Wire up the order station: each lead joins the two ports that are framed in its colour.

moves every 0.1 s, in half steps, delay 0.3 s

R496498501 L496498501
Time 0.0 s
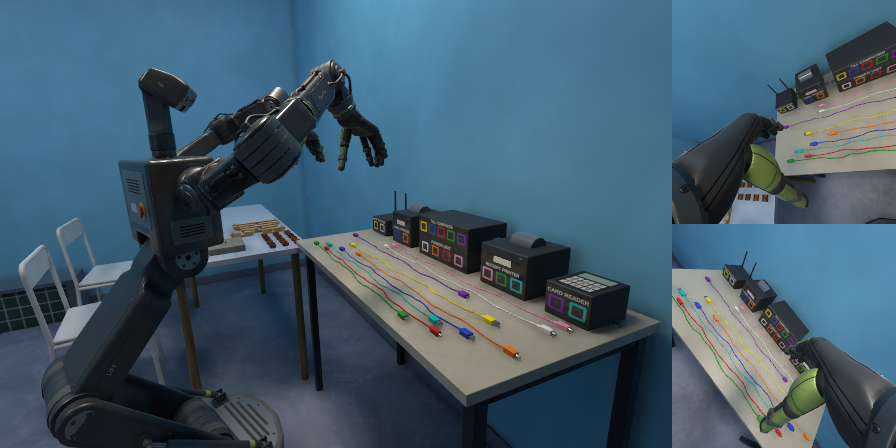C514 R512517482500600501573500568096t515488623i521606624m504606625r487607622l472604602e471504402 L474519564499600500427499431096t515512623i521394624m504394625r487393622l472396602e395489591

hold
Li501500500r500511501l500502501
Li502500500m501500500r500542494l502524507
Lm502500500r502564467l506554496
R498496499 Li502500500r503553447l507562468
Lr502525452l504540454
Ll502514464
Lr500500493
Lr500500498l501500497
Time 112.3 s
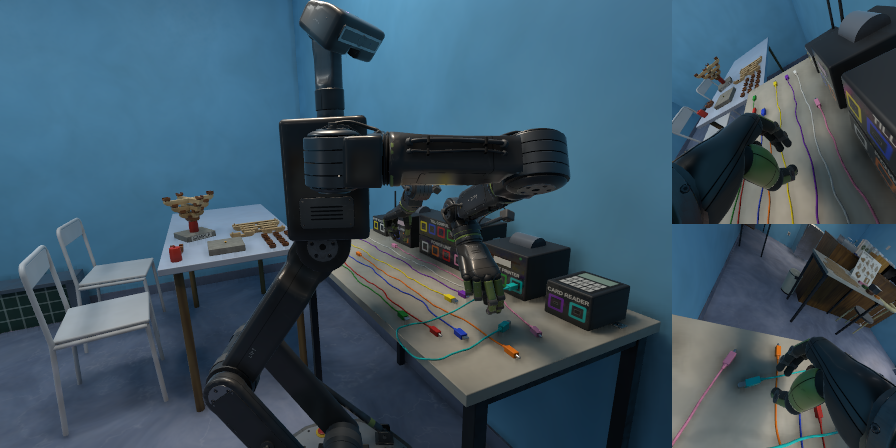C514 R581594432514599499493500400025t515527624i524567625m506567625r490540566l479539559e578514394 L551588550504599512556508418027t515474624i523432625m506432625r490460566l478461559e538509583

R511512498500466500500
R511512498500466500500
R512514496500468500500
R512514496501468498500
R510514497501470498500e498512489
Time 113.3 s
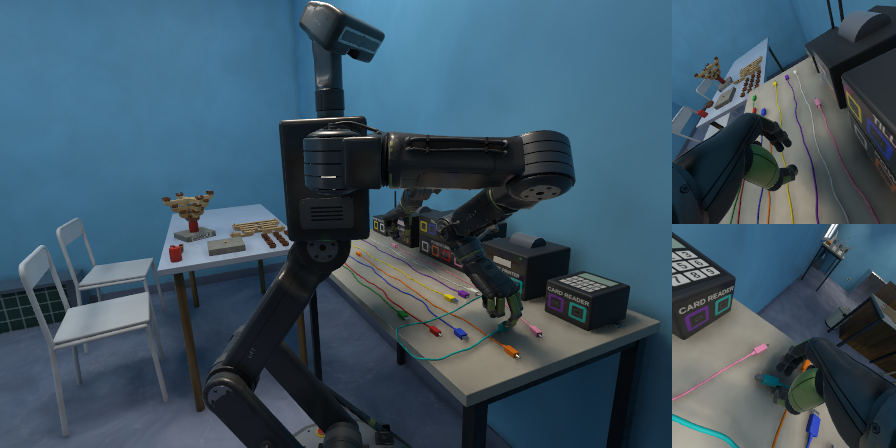C514 R588603431512599506544500410025t515527624i524567625m506567625r490540566l479539559e577515390 L551588550504599512556508418027t515474624i523432625m506432625r490460566l478461559e538509583

R499508497
R499504497
hold
hold
R499502497
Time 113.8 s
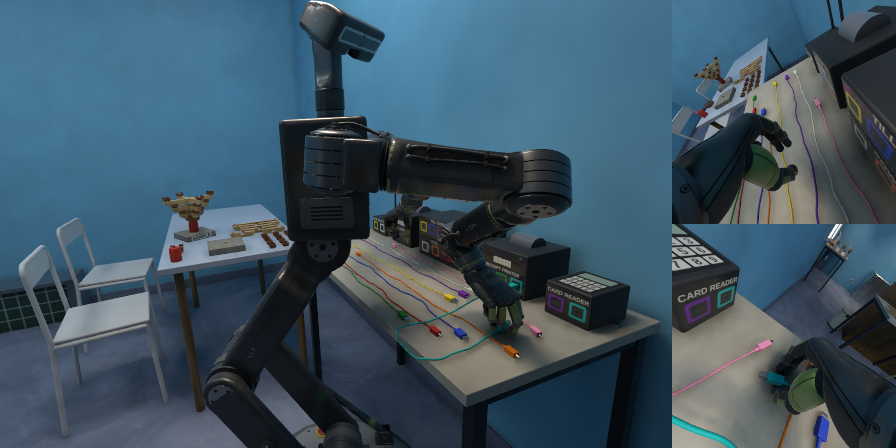C514 R588607431512599506545500411025t515527624i524567625m506567625r490540566l479539559e576522388 L551588550504599512556508418027t515474624i523432625m506432625r490460566l478461559e538509583

hold
R498502499
hold
Rm500501501
hold
Rt500504500i500496500m500497501
hold
Rt500504500i500495500m500497501
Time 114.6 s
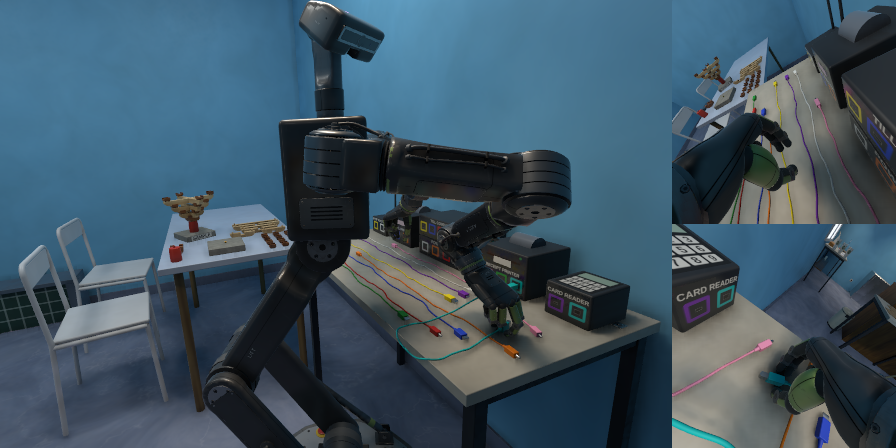C514 R588608431513599506545499411025t515527624i524567625m506567624r490540566l479539559e576522388 L551588550504599512556508418027t515474624i523432625m506432625r490460566l478461559e538509583

Rt500504500i500495500m500496500
Ri500495500m500496500
Rt499503500i500495500m500496500
Rt499503500i500495500m500496501
Rt500504500i500497500
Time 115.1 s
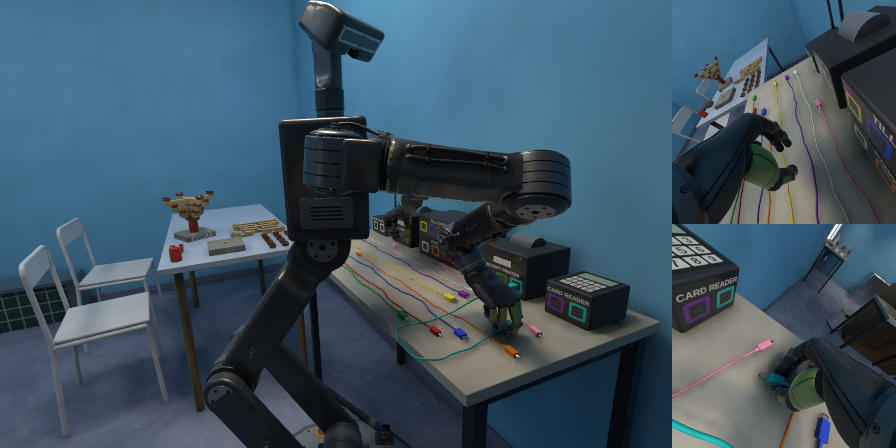C514 R588608431513599506545499411015t516532624i524561625m506563625r490540566l479539559e576522388 L551588550504599512556508418027t515474624i523432625m506432625r490460566l478461559e538509583

Rt500499500i500500499m500496501
Ri500501499m500495500
Rt500502500i500498500m501500500
Rt501513497i499494499m500498499r500500499
Rt502522493i498489497m499494497r500500497l500500498
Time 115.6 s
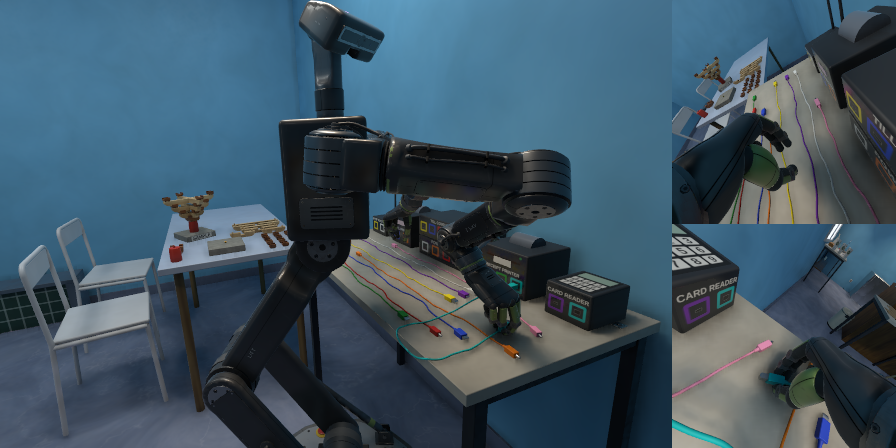C514 R588607431513599506545499411010t515533625i524558625m506559625r490540566l479539559e576522388 L551588550504599512556508418027t515474624i523432625m506432625r490460566l478461559e538509583

Rt503527488i497487494m499490495l501500497
R496500499t503526489i497486494m499489495r500500497
R496492499r500500497l501501497
R496482499
R499470497t503518494i497489497m500492497r500500497l500500498
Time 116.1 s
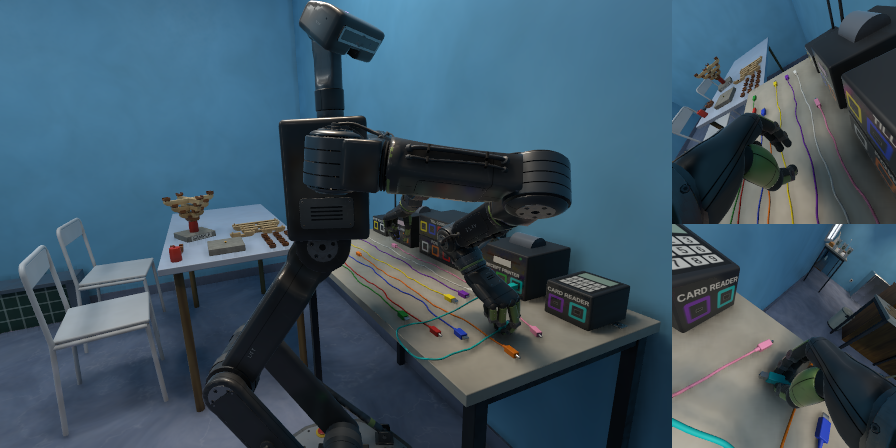C514 R588608431513599506545499411006t514536624i524557626m506558624r490540563l479539557e576522388 L551588550504599512556508418027t515474624i523432625m506432625r490460566l478461559e538509583

R500458494500502500500r500500497l500500498
R499440485499508497500l500500498
R498428474497516497500m499491496r500501497l500501498
R498438461497522497500t503521492i498487495e497458478
R500460451497526495500t503523491i498486494m499490495l500501499e496454482
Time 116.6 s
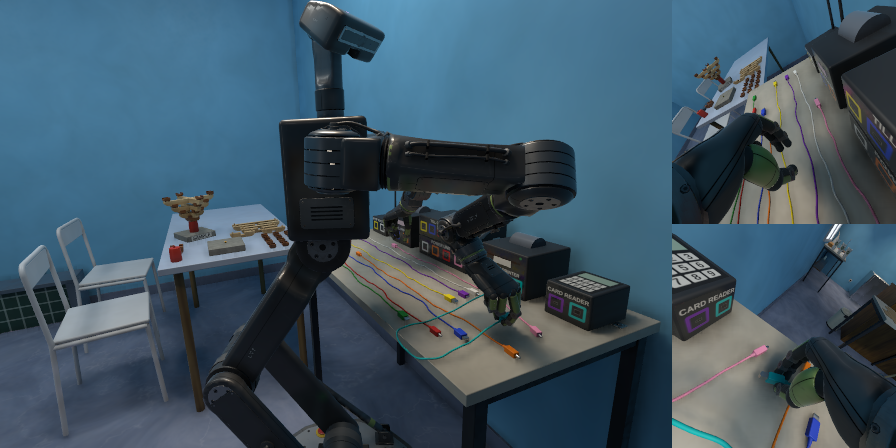C514 R588600430513599506544500410007t514536624i524557626m507558625r491540559l479539554e576519387 L551588550504599512556508418027t515474624i523432625m506432625r490460566l478461559e538509583

R500486451497526495500t503521492i498487495m499491496r499501499l500501499e496476488
R500508458497524497500t503519493i497489496
R500518470497518497500r499501499l500501499
R500520481497512497500r500502499
R497512490498506499500
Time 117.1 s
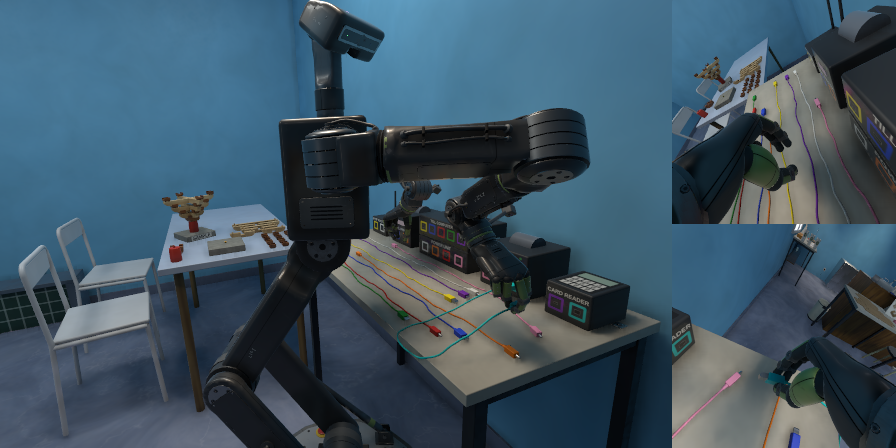C514 R588590419517598500523496403006t514536624i525556626m506558625r490542557l479541551e576508381 L551588550504599512556508418027t515474624i523432625m506432625r490460566l478461559e538509583

R497504497
hold
hold
R517502506
R537510515
R559516524
